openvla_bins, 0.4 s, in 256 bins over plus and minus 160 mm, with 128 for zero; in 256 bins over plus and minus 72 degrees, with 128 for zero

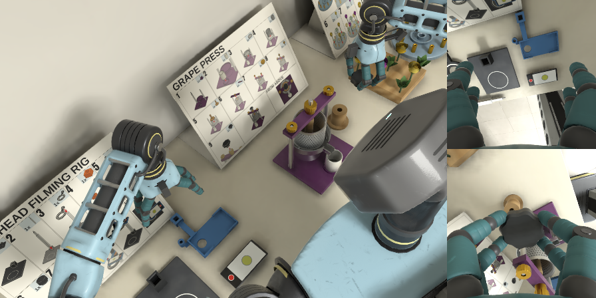R 362 -189 1046, 13 55 82, 27 78 -56, 35, tips 20 -24 130, 19 27 131, -19 28 131, -19 -26 131. L -119 109 871, 13 56 82, 85 -49 20, 112, tips 19 66 131, 19 -66 131, -19 -66 131, -19 66 131. Base. Camera 1014, -13 -55 -82

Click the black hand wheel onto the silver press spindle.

68 140 88 128 128 128 47 128 128 128 128 128 128 128 128 128 128 128 128 128 128 128 128 128 128 255 128 128 128 128 128 128 128 128 128 128 128 128 128 128 128
